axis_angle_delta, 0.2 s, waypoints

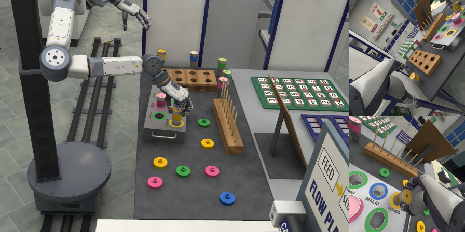R 402 -538 121, 2 -1 -100, 91 -42 2, 34, tips 15 23 124, 24 71 125, 6 72 125, -10 43 56, -22 42 51. L 370 25 229, 28 -1 -96, -78 58 -23, 96, tips 15 12 123, 21 -106 124, 4 -106 125, -13 -107 122, -28 -104 102. Base. Camera -42 -1690 953, 29 77 -57, 95 -30 7

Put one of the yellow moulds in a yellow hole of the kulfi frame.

right position: -0.1 0.1 -1.4; rotation: -0.51 -0.82 0.26 0.1; gripper: 1.9; thumb: 0.2 1.7 -0.4; index: -0.2 -0.9 -0.2; middle: 0.0 -0.8 -0.3; ring: 0.0 0.0 0.0; little: 0.0 0.0 0.0
left position: 0.0 0.0 0.0
